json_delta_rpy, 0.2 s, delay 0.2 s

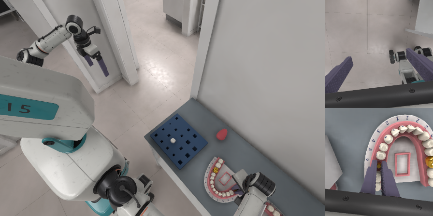R 364 -594 908, 0 0 -100, 40 92 0, 11. L 400 330 1145, 0 0 -100, 0 -100 0, 128. Base. Camera 131 -388 1786, 37 35 -86, 62 -78 -5

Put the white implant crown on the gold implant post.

{"right": {"position": {"x": 0.0, "y": 0.1, "z": 7.6}, "rotation": {"roll": 0.0, "pitch": 0.0, "yaw": -0.2}, "grip": 0.17}}
